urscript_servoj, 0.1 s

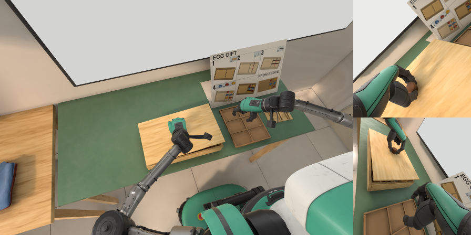R joints 61 59 -61 122 65 -61 14, 453 -111 141, 0 0 -100, 70 71 0, 32, tips 15 14 124, 15 80 126, 6 43 74, -10 40 66, -21 39 59. L joints 53 66 -62 127 36 -63 55, 476 183 108, 8 -1 -100, -98 17 -8, 14, tips 15 -33 123, 24 -61 125, 5 -63 125, -10 -43 56, -22 -42 51. Torso joints 256. Base. Camera 157 303 909, 44 -14 -89, -28 -96 1
servoj([1.0605, 1.0275, -1.0714, 2.1344, 1.1298, -1.0584, 0.2482]) # right
rq_move(169) # right
set_thumb([0.015, 0.014, 0.124]) # right
set_index([0.015, 0.080, 0.126]) # right
set_middle([0.006, 0.043, 0.074]) # right
set_ring([-0.010, 0.040, 0.066]) # right
set_little([-0.021, 0.039, 0.059]) # right
servoj([0.9259, 1.1444, -1.0849, 2.2101, 0.6273, -1.1047, 0.9651]) # left
rq_move(219) # left
set_thumb([0.015, -0.033, 0.123]) # left
set_index([0.024, -0.061, 0.125]) # left
set_middle([0.005, -0.063, 0.125]) # left
set_ring([-0.010, -0.043, 0.056]) # left
set_little([-0.022, -0.042, 0.051]) # left
set_torso([0.256])
set_base([0.000, 0.000, 0.0000])

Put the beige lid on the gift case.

rq_move(167) # right
set_middle([0.006, 0.043, 0.075]) # right
set_little([-0.021, 0.039, 0.060]) # right
servoj([0.9245, 1.1469, -1.0839, 2.2144, 0.6227, -1.1038, 0.9682]) # left
rq_move(255) # left
set_thumb([0.015, -0.052, 0.117]) # left
set_index([0.022, -0.050, 0.121]) # left
set_middle([0.005, -0.050, 0.119]) # left
set_ring([-0.011, -0.043, 0.056]) # left
set_little([-0.021, -0.041, 0.052]) # left
set_base([0.000, 0.000, 0.0001])
